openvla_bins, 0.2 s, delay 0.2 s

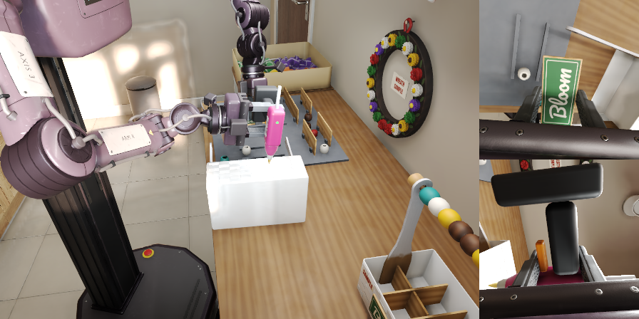R 84 -91 801, 98 -2 20, 10 -82 -56, 50. L 47 -122 1037, 6 95 30, 27 27 -92, 49. Base. Camera 656, -5 -82 -57

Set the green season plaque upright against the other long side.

128 128 128 128 128 128 110 128 129 124 127 135 130 93 128 128 128
